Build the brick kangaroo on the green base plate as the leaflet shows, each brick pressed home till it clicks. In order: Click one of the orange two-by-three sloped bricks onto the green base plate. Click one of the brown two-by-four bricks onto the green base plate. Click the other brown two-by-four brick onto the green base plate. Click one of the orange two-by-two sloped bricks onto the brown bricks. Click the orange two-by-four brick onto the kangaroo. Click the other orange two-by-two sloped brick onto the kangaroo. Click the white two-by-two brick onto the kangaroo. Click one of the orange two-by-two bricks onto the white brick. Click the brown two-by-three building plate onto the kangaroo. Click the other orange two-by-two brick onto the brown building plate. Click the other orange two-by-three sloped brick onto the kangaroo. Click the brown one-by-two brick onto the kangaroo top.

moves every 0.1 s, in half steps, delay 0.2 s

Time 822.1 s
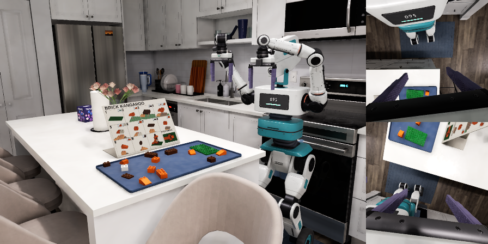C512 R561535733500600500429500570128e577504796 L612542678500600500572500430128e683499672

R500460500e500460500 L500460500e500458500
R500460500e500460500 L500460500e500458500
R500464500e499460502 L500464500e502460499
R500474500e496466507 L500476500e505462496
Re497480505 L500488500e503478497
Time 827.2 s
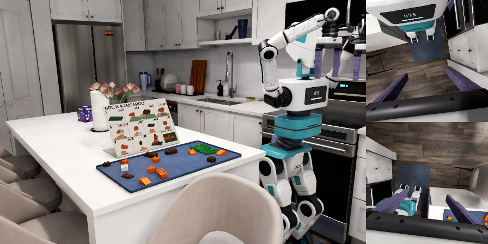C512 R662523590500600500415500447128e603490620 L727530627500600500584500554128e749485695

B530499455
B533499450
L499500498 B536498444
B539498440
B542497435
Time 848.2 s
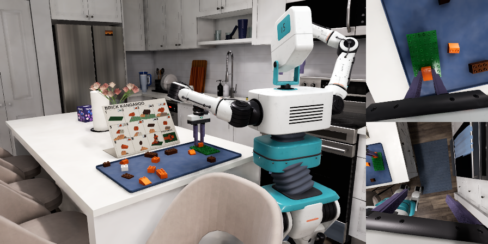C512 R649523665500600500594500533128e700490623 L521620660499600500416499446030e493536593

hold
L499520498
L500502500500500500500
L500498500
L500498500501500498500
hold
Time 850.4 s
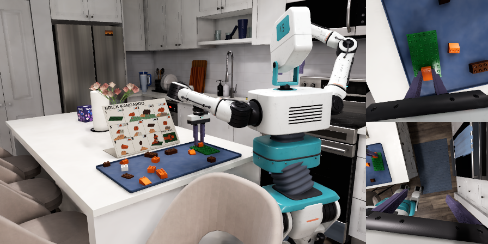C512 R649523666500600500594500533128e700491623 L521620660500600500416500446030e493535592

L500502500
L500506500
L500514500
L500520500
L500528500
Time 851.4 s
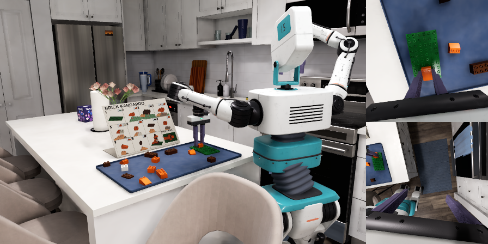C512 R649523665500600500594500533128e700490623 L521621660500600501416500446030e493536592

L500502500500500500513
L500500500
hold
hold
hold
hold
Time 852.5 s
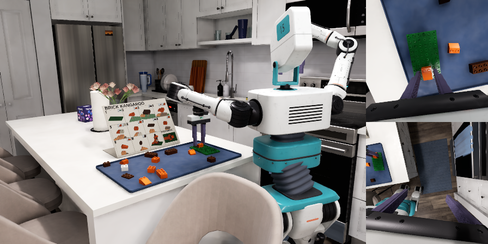C512 R649523666500600500594500533128e700490623 L521619660500600501416500446043e493535592

L488478493500498500500
L473490485500494500500
L450498473499488498500e480496462
L428500463500482500500
L415500454500480500500
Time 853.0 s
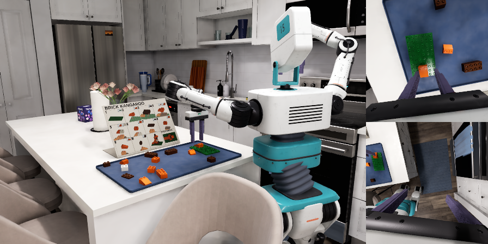C512 R649523666500600500594500533128e700490623 L514614657500600501418500442049e490534586

L408502450500478500500
L404502449500476500500
L404500449498476501500
L405500449498478501500e486508446
L405500449498478501500
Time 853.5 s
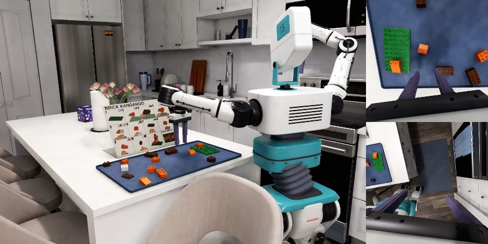C512 R649523666500600500594500533128e700490623 L490614644501600501432501426049e483538569

L405500449500478500500
L405502449500478500500
L411502454499478502500
L421502459499480502500
L443504469498486501500
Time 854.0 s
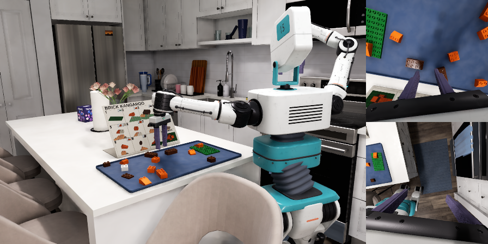C512 R649523666500600500594500533128e700490623 L464614630501600501449501414049e480542557

L465506481500492500500
L483506491501496502500
L493506498
hold
L501502502
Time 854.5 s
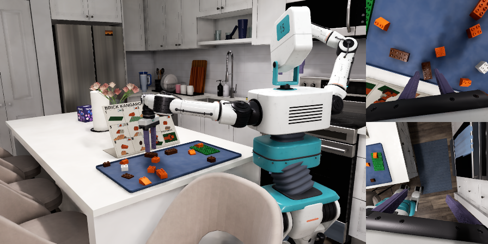C512 R649523666500600500594500533128e700490623 L455616625500600501456501410049e479543554

L500502500
hold
hold
hold
L500514500
L500528500
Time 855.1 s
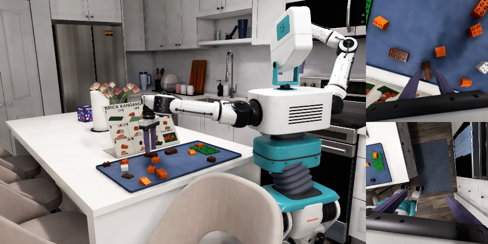C512 R649523666500600500594500533128e700490623 L455616625500600501456501410049e479543554

L502530499
L502522499500500500460
L500514500500500500460
L500506500500500500460
L500502500
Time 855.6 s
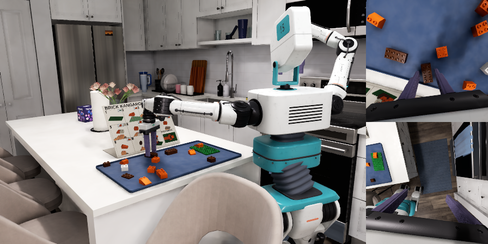C512 R649523666500600500594500533128e700490623 L455622625500600500456500410049e479545555

L500500500500500500461
hold
hold
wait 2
L500490500
L502476501
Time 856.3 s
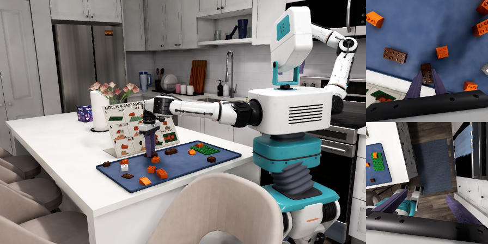C512 R649523666500600500594500533128e700490623 L455623625500600500456500410030e479545555

L514464504500502500500
L529460508498506501500
L553464518500512500500
L576474525499518498500
L592486527499522498500
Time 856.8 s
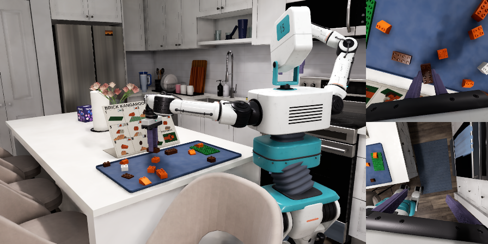C512 R649523666500600500594500533128e700490623 L462614627500600500452500413030e480543554

L599496531500522500500
L601500530500522500500
L603500532499524498500
L603500532499524498500e508482541
L601500530499522498500e512478547
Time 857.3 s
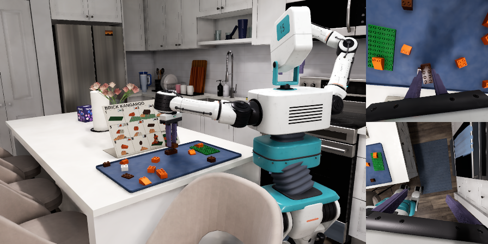C512 R649523666500600500594500533128e700490623 L488612635499600500434500425030e480541561

L601500530501522498500e515478550
L599500531501522498500
L592500529499520498500
L583502525499518498500
L560502520502514499500
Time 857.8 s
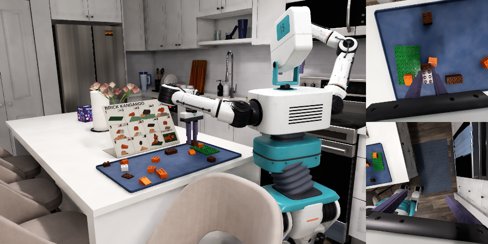C512 R649523666500600500594500533128e700490623 L515612643500600500420500440030e485535576

L537502512502510499500
L516504506
L504504501
L500502500
hold
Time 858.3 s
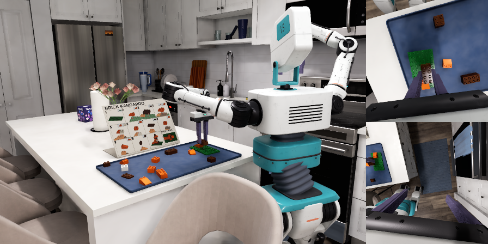C512 R649523666500600500594500533128e700490623 L525613646500600500416500446030e488535582

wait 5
L498506501
L499512502
L501516502
L500518500
L500518500
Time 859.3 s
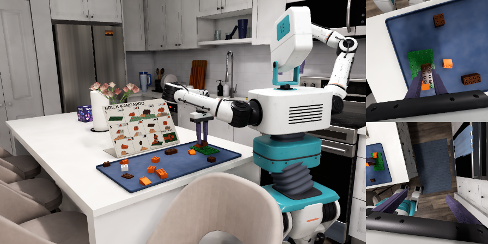C512 R649523666500600500594500533128e700490623 L524615647500600500416500446030e487536582

L499518502
L499514502
L500510500
L500508500
L500508500
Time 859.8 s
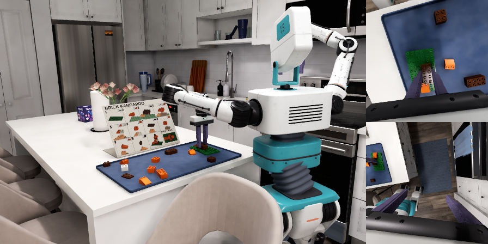C512 R649523666500600500594500533128e700490623 L524619647500600500416500446030e487537583

L500512500
L500518500
L500526500e501502504
L500534500
L500536500
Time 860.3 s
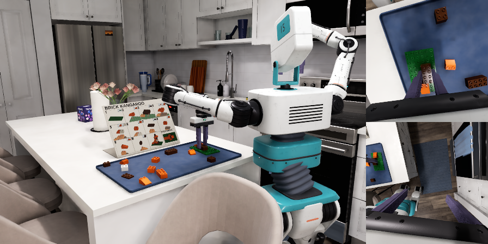C512 R649523665500600500594500533128e700490623 L524621647500600501416500446030e487537583

L500544500
hold
hold
hold
L500524500
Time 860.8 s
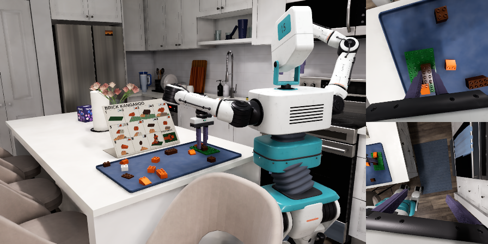C512 R649523665500600500594500533128e701490623 L524621647500600501416500446030e488537584

L500504500500500500513
L500500500
hold
hold
L500498500
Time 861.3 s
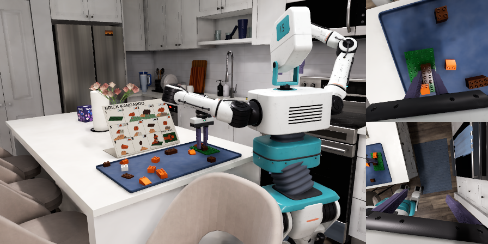C512 R649523666500600500594500533128e700491623 L524621647500600501416500446043e487537583

L500490500
L500480500
L500472500
L496470499500500500538
L482480495
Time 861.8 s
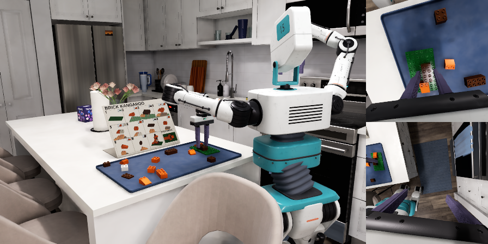C512 R649523666500600500594500533128e700490623 L524617647500600501416500446043e487536582

L466492489500498500500
L438498481499496498500
L413500474500494500500e480508446
L399500470498494501500
L397500468498496501500
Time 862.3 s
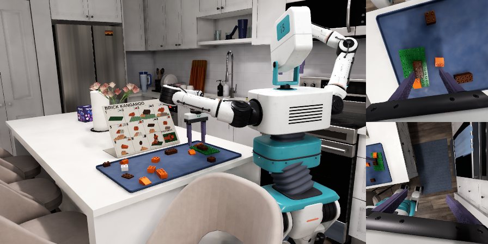C512 R649523666500600500594500533128e700490623 L511614643500600501417501444081e484537573

L399502470498496501500
L408504471500494500500
L429504477
L454506485499498502500
L477506494499498502500
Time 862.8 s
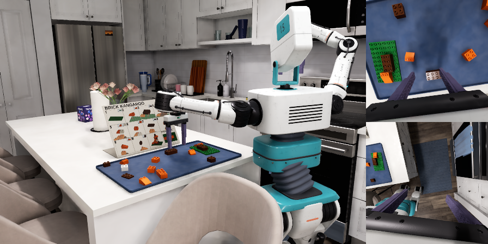C512 R649523666500600500594500533128e701490623 L486615635501600500420501440081e480542560

L491506498
L498506501
hold
hold
hold
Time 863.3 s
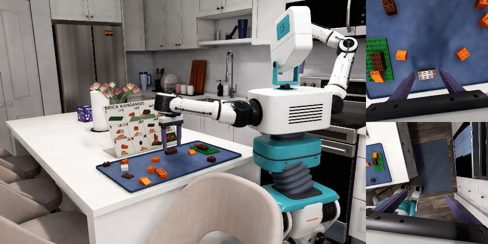C512 R649523666500600500594500533128e700490623 L483616635500600500420500440081e480543560

L500514500
L500528500
L500530500e501500502
L501524502500500500460
L501512502500500500460
L500506500500500500460
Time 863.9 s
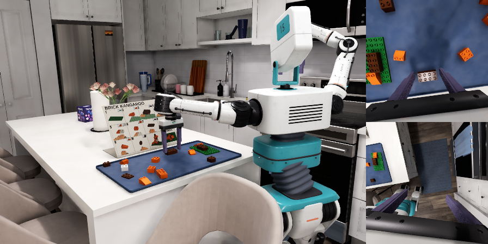C512 R649523666500600500594500533128e700490623 L483621635500600500420500440081e480543561

hold
hold
L500500500500500500460
L500500500500500500490
L500500500500500500490
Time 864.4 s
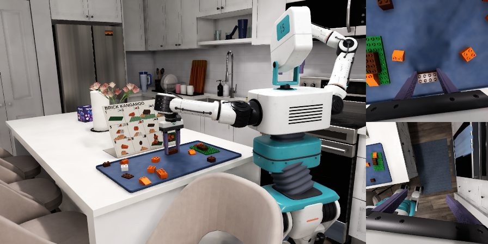C512 R649523666500600500594500533128e700490623 L483623635500600500420500440062e480543561

L500500500500500500490
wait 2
L502496501500498500500
L509488502500492500500
L523480508500482500500
L538474514500470500500
L552470520500456500500
L563470523500448500500
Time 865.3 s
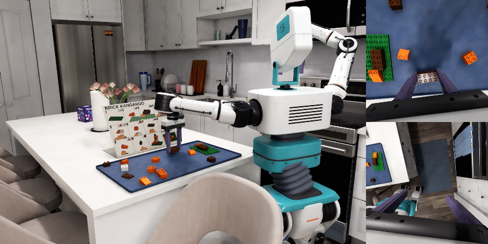C512 R649523666500600500594500533128e700490623 L488619636500600500429500430062e480542562

L568474524500444500500
L568478524500442500500
L570486525501442498500e515474537
L570494525501442498500
L570500523500442500500
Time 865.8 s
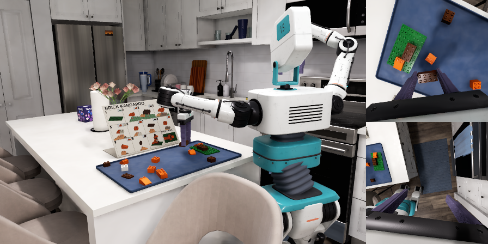C512 R649523666500600500594500533128e700490623 L506612643500600500474500404062e484536572

L570500525500442500500
L568500526501442498500
L568500524501442498500
L563500523500446500500
L556502521500454500500e529480541
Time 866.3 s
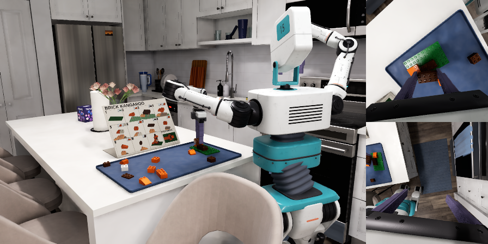C512 R649523666500600500594500533128e700490623 L525612649500600500528500404062e490532584

L542502515502466499500e521486527
L526502509502478499500
hold
L502504501499496498500
hold
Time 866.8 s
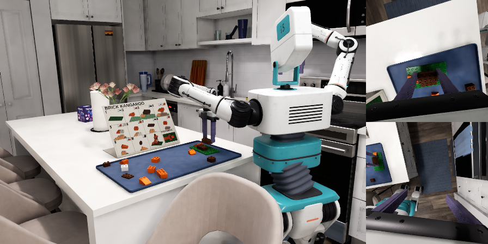C512 R649523666500600500594500533128e700490623 L534613653500600500553500415062e494529591

L500502500500500500500
hold
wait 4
L498506501
L496512501
L496516501500498500500
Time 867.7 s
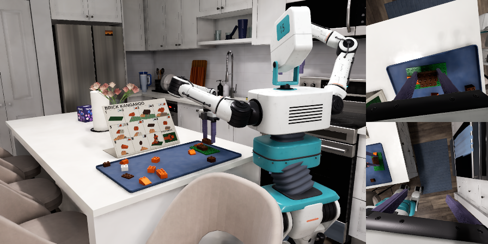C512 R649523666500600500594500533128e700490623 L534613653500600500553500415062e494530591

L498516501
L498518499
L498518499
L498514501
L499510502
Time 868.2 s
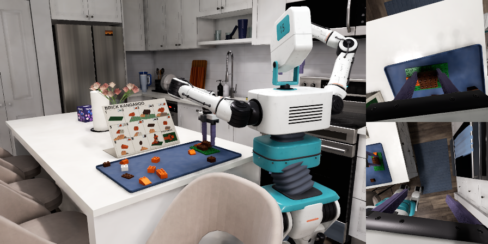C512 R649523666500600500594500533128e700490623 L534618653500600500554500416062e494532592

L498508501
L500508500
L500512500
L500518500
L502526499
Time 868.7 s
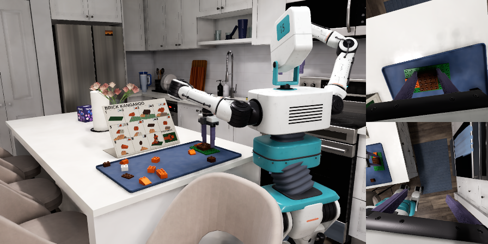C512 R649523666500600500594500533128e700490623 L533620653500600500554500416062e494533592

L502534499501500498500
L502536499
L502544499
L502544499501500498500
hold
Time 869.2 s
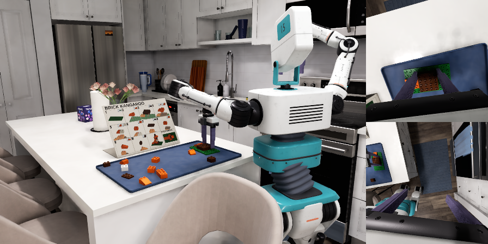C512 R649523665500600500594500533128e700490623 L533621653500600500554500416062e494533593

hold
L500522500
L500504500500500500513
L500500500
hold
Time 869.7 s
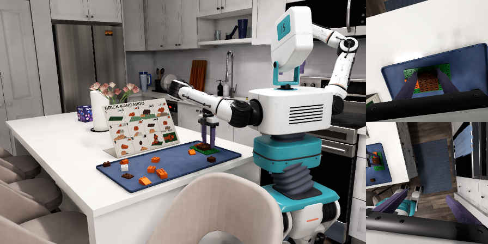C512 R649523666500600500594500533128e700491623 L533621653500600501554501416062e494533592

hold
L500498500
L500490500e504488499
L500480500
L500470500
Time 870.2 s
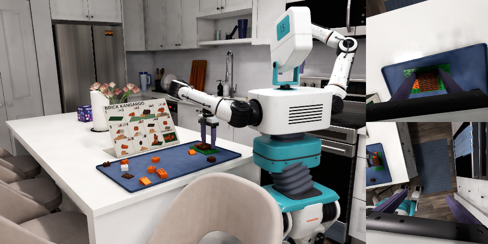C512 R649523666500600500594500533128e700491623 L533620653500600501554501416075e494532592

L498468499500498500474
L488478493500494500500
L473488487500486500500
L449496476500476500500
L427500465500466500500
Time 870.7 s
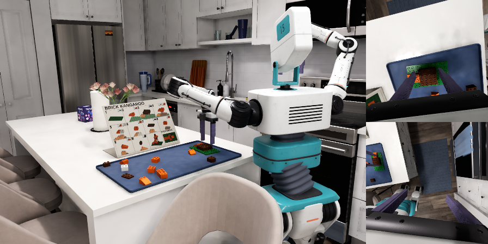C512 R649523666500600500594500533128e700491623 L530614652500600501559501419065e492530588

L415502459500458500500
L405500455498452501500e471510429
L403500454498452501500e475510430
L405500453500452500500e475528430
L403500454500452500500e477538432
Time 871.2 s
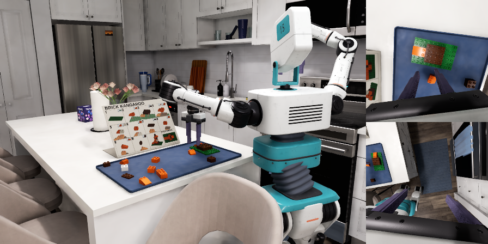C512 R649523666500600500594500533128e700490623 L507614641500600501585501448049e484533570

L401502454498452501500
L403502454498452501500
L405500453499452502500
L403500454499452502500
L403500454500454500500
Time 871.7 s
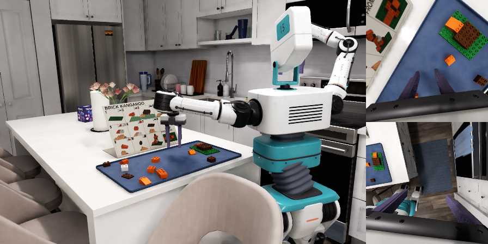C512 R649523666500600500594500533128e700490623 L481614628500600500600500491049e480542553

L403500454500454500500
L403500454499452502500
L405500453499452502500
L403500454500452500500
L403500454500452500500
